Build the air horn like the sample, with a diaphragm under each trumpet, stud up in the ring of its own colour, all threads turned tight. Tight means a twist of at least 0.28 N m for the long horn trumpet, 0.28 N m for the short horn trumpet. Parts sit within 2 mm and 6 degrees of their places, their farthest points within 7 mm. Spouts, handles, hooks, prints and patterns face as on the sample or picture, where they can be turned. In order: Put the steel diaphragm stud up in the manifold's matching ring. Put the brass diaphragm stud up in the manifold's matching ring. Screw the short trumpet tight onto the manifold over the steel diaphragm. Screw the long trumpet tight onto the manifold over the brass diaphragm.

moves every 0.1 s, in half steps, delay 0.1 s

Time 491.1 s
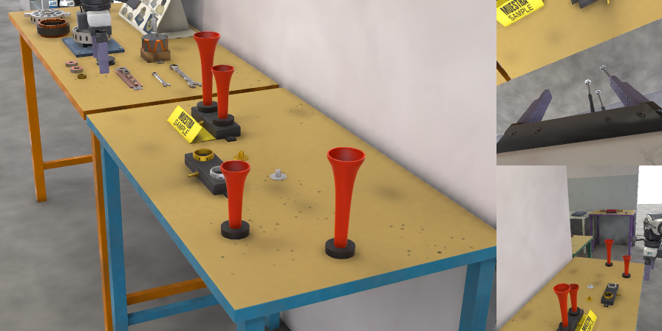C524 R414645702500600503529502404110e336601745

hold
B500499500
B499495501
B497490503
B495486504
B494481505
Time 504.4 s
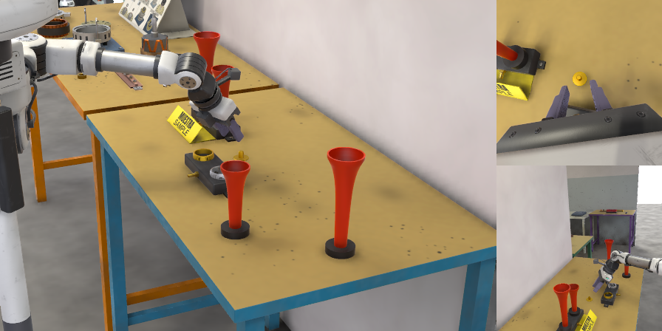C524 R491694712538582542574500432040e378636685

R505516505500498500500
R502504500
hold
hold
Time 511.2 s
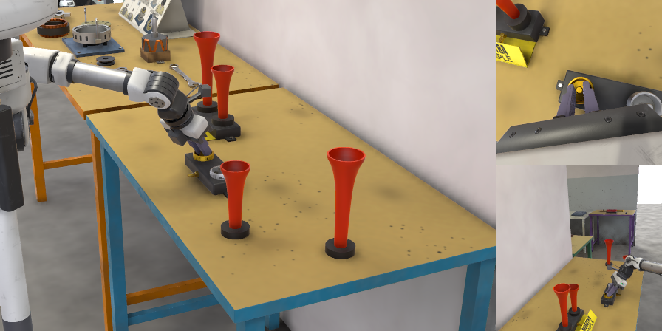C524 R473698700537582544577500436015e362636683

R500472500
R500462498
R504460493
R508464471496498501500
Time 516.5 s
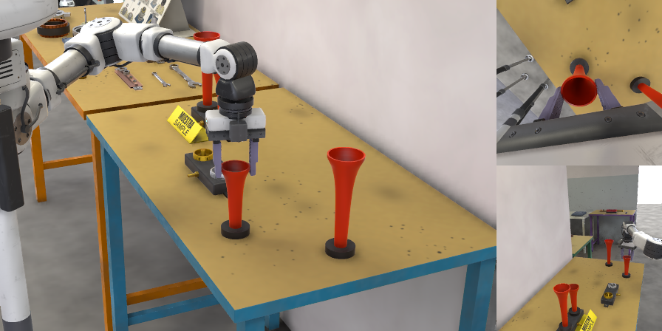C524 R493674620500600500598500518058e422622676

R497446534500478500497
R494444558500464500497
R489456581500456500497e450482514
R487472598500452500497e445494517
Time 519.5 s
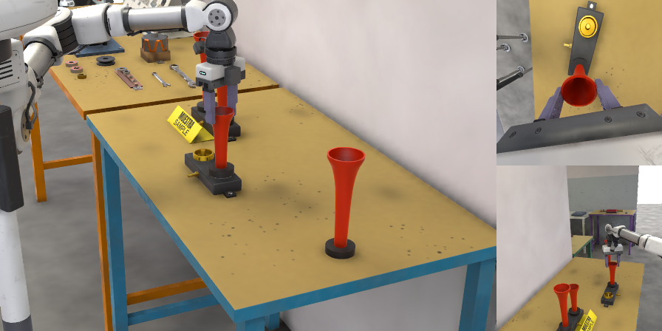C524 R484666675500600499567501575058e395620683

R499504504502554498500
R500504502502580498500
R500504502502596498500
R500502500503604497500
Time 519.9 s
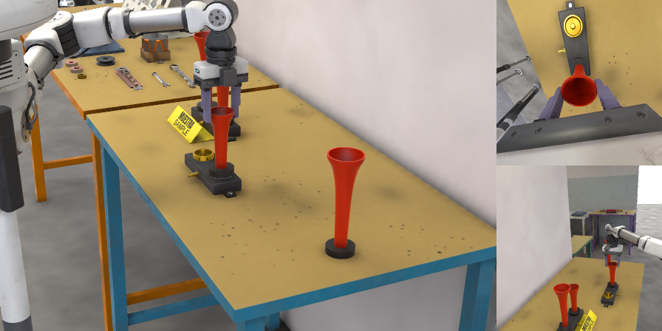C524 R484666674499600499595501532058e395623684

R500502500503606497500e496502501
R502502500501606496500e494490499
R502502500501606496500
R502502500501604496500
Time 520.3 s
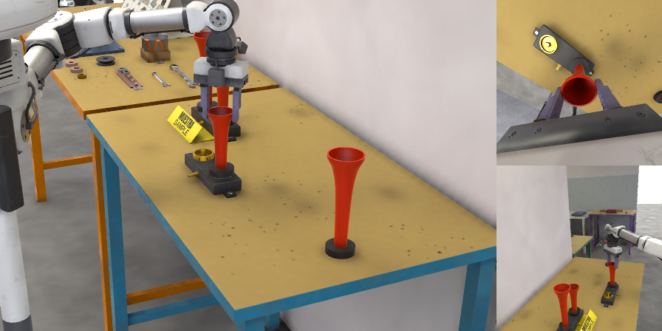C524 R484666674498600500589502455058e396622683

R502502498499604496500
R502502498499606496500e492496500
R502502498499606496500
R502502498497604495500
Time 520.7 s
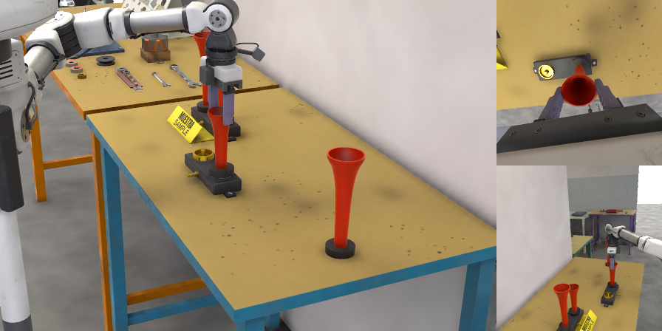C524 R483666675499600502523502403058e395622684

R502502498497604497500
R503502497497604497500
R503502497496606499500e496492499
R503502497496606499500
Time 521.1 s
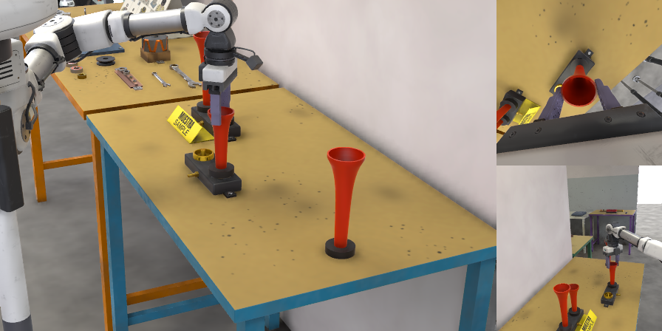C524 R484666675500600502457502410058e395623684

R501502496496604499500
R501502496498604500500
R501502494498606502500e502506500
R501502494498606502500e501482496
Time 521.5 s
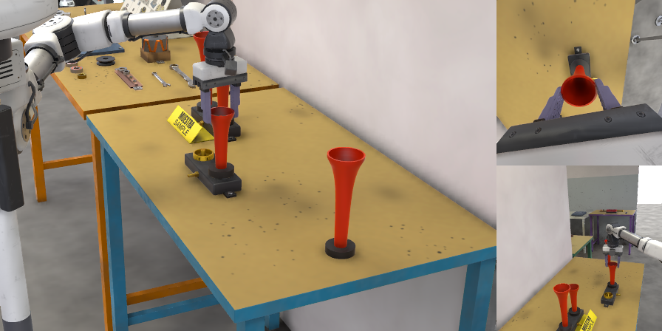C524 R484666675501600501406501466058e395624684

R501502494500606502500
R501502496500604500500
R499502496500604500500
R499502496500606500500e504506501
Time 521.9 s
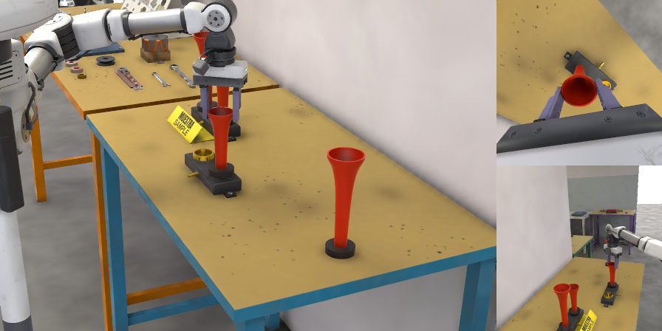C524 R484666675501600501409500542057e395624684

R499502496500606500500e498486498
R499502496500606500500
R499502496500602500500
R499502496500588500500
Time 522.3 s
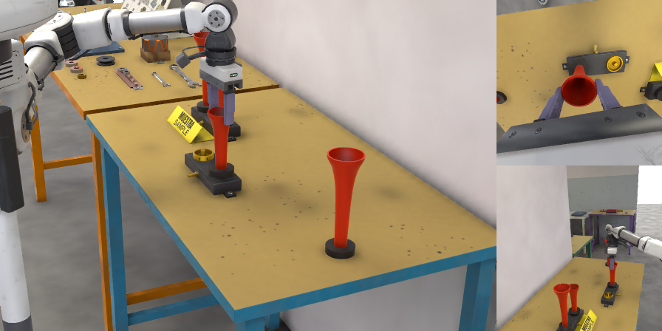C524 R484666675500600500465500594057e395624684

R499502496500568500512
R498502498500538500500
hold
R498502498500502500500
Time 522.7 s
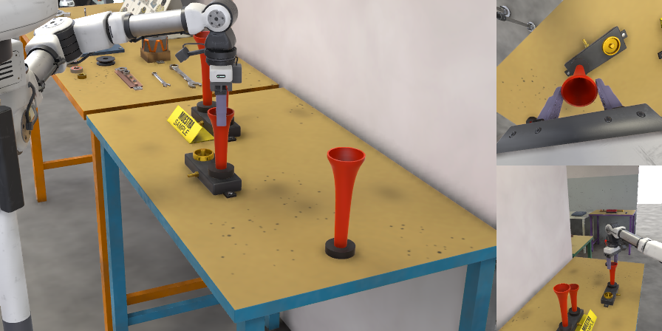C524 R484667674500600500496500600069e395625684

hold
hold
R500500500500472500500
R500500500500442500500
R500498500500416502500
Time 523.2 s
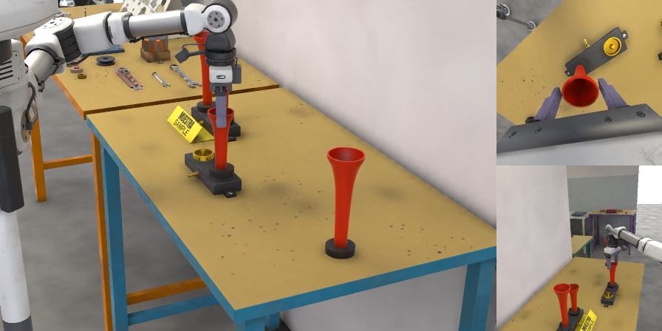C524 R484667674500600500482500598069e395625684

R500498500500400502500
R500500500500394500500
R500500500500392500500
R502500500498390500500
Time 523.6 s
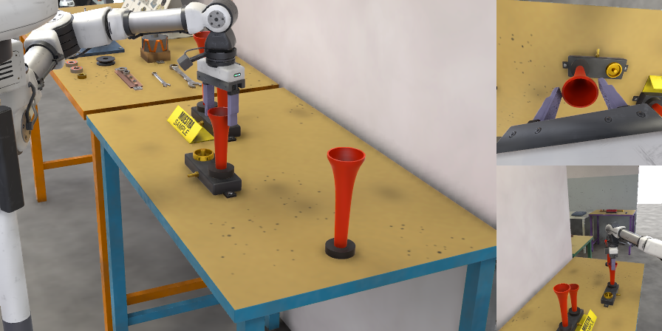C524 R484667674500600500421500561069e394621683

R502500500498390500500
R500500500500390502500
R500500500500390502500
R500500500500392500500
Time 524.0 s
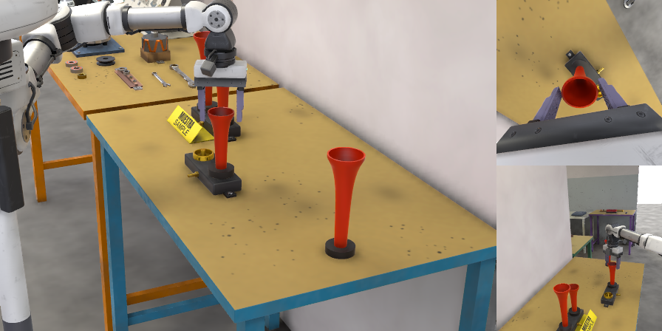C524 R484667674500600500401500484069e394616682

R500500500500392500500
R500498500498390500500
R500500500498390500500
R500500502500390500500
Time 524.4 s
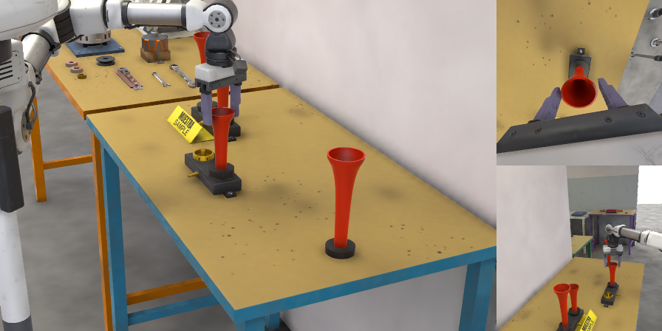C524 R484667674500600500444500417069e393611681

R500500500500392502500e500494498
R500500500500392502500
R502500500498390500500e500506502
R500498500500390500500e499510504
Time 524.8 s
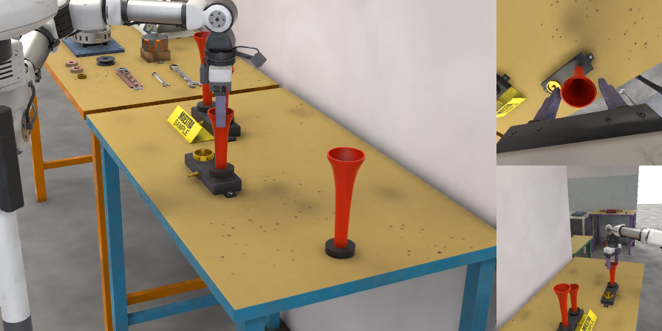C524 R484667675500600500522500402069e394609680

R500500500500390500500
R500500500500392502500e502506502
R500500500500392502500
R502502500498390500500
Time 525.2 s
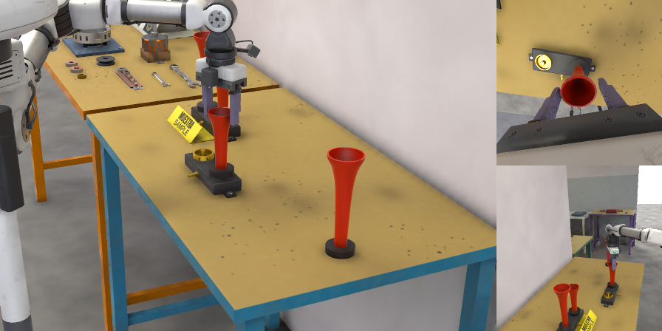C524 R484667674500600500586500449069e394610680

R500500500500390500500e500500500
R498500500500390502500e499510504
R500502500500392502500e500500500
R502500500500392500500e500506502
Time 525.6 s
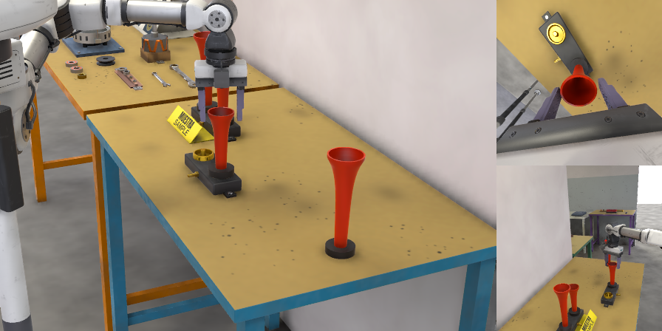C524 R484667675500600500593500537069e394609680

R500498500500394500500
R500500502498408500500
R500500500500428500500
R500500500500460502500
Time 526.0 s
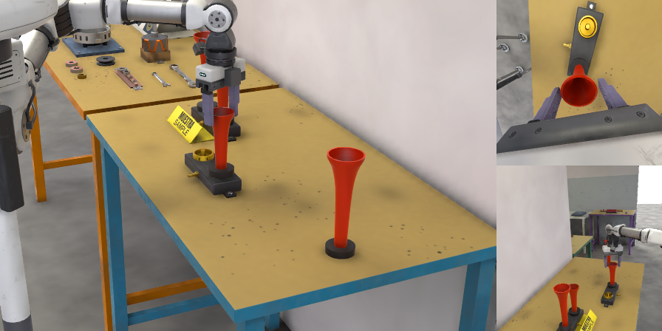C524 R484667675501600500553500584069e393607679

hold
hold
hold
R500500500500500500485
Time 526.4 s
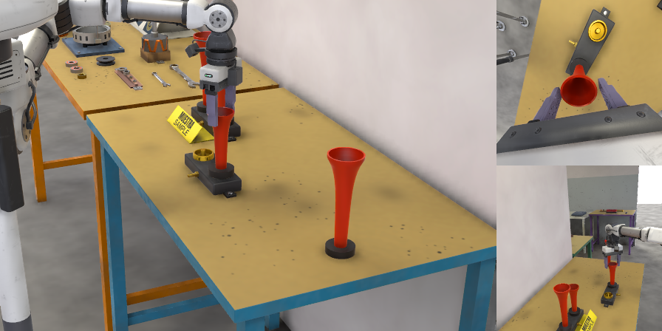C524 R484667675500600500544500590069e394607679

hold
hold
hold
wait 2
R500500500500514500496
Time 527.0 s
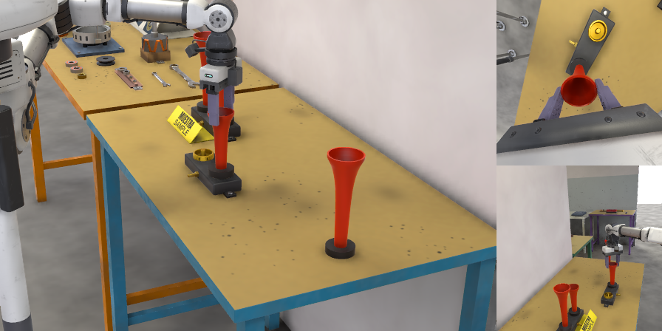C524 R484667675500600500544500590058e394607679

R500500500500540498500
R500500500500568498500e498526510
R500500500500592498500
R500500500500604498500
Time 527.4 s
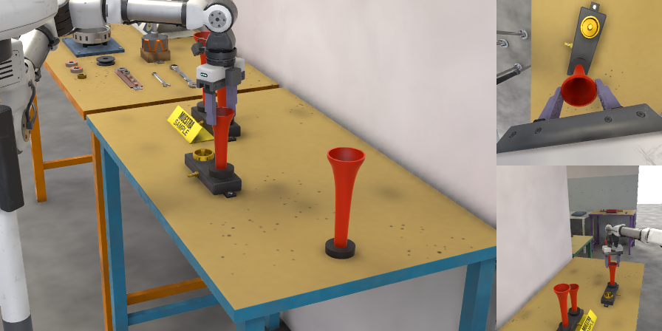C524 R484667674500600500573500568058e394611681

R500500500500608498500
R500500500500608498500
R500500500500608498500
R502500500501608496500
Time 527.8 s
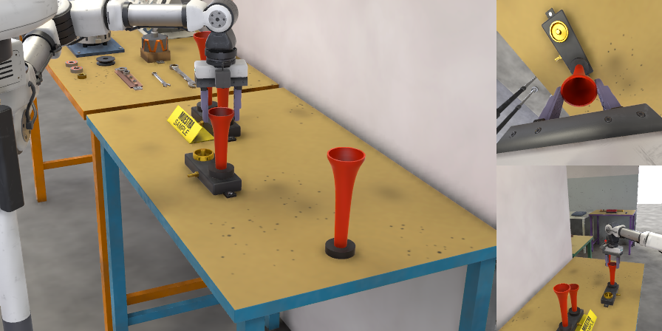C524 R484667674499600500600501495058e394616682

R502500500501610496500
R502500500501610496500
R502500500499608496500
R502500500499608496500
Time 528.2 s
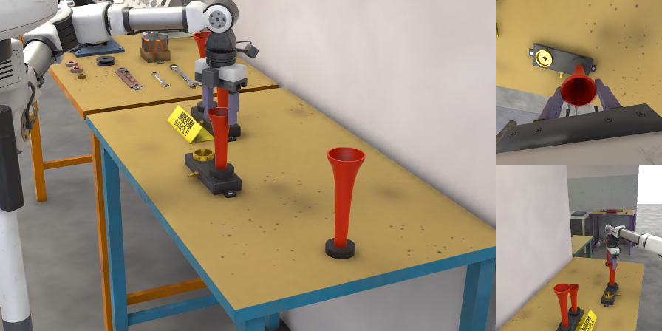C524 R483667675499600501557501418058e395620683

R502500500499608496500e499528506
R502500498498608498500
R502500498497610497500
R502500498497610497500e498498500
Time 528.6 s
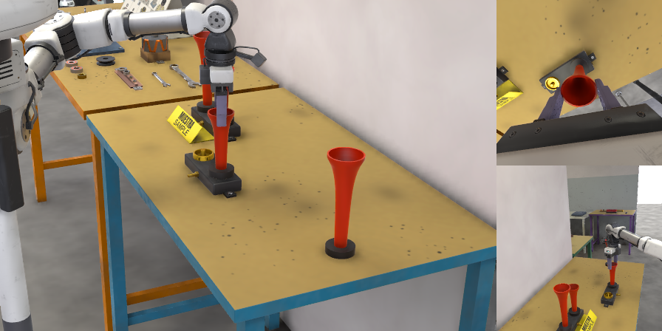C524 R483667675499600501491501400058e395624684

R502500498497608497500e494490499
R502500498498608500500
R503500497498610500500
R503500497498610500500
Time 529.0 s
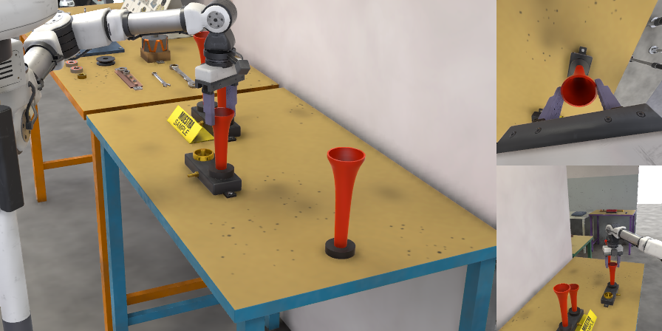C524 R484667675500600501421501438058e395624684

R503500497498608500500e500490498
R501500496500608500500
R501500496500610500500
R501500496500610500500
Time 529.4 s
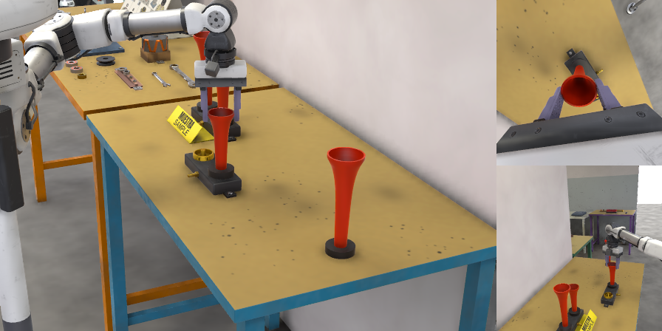C524 R484667675500600500403500524058e395624684

R501500496500608500500e500500500
R501500496500608498500e497482497
R500500498500610498500
R500500498500600498500
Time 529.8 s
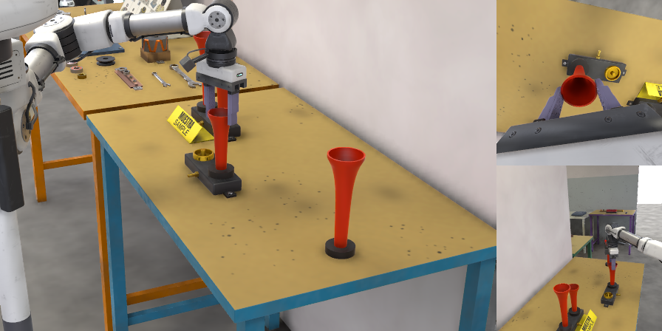C524 R484667675500600501442500581058e395623684

R500500498498582500500
R500500498498556500512
hold
R500500498498506500500
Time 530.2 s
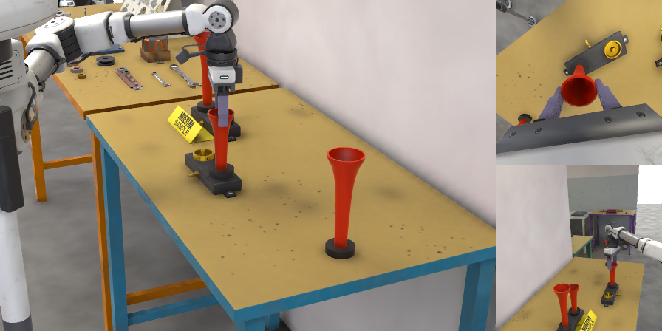C524 R484667675500600500491500600058e396625684

hold
hold
hold
hold
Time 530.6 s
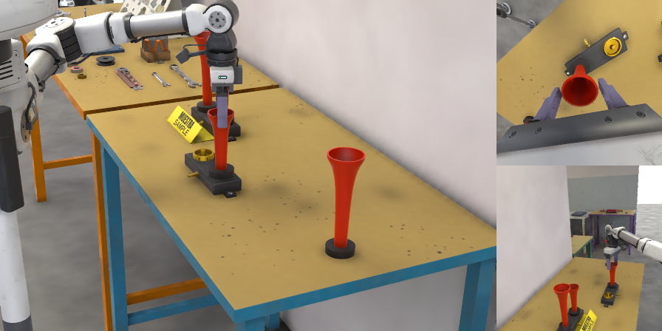C524 R484667674500600500492500600070e396625684

hold
R500500500500472500500
R500500500500442500500
R498500500500418500500
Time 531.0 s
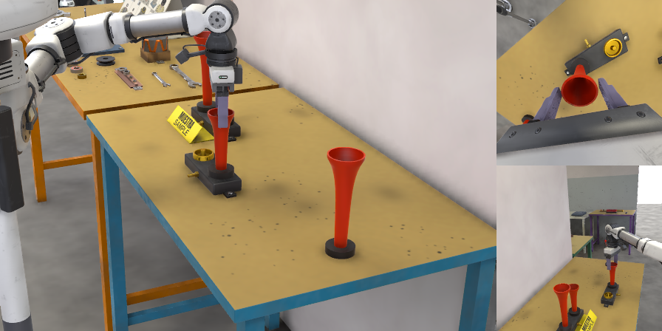C524 R484667674500600500477500597070e395625684

R498500500500402500500
R500500500500394502500
R502500500500392502500
R500500500500392502500
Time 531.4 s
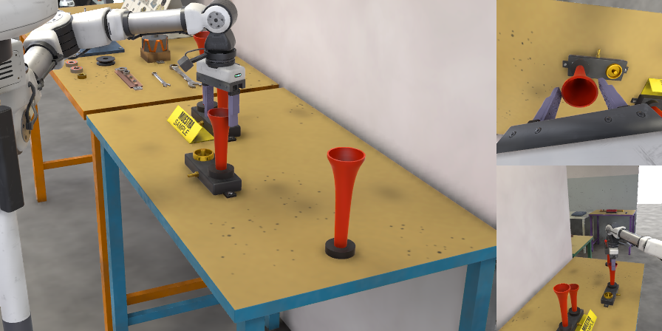C524 R484667674500600500418500558070e395621683

R500500500500390500500
R500500500500390500500
R500500500500392500500
R500500500498392500500
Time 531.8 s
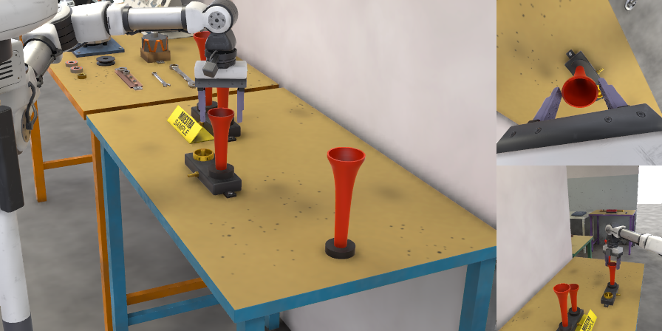C524 R484667675500600500402500480070e394616682

R500500500498392500500
R500498500500392502500
R500500500500392502500
R500500500500392500500
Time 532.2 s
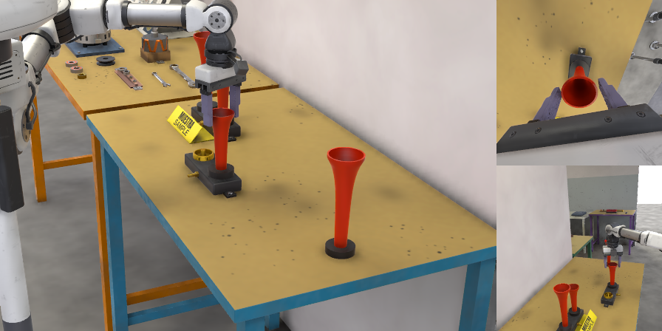C524 R484667674500600500446500416070e394611681

R498500500498390500500e498498500
R500498500500390500500
R500500502500392500500e500504502
R500500500500392500500e499508504
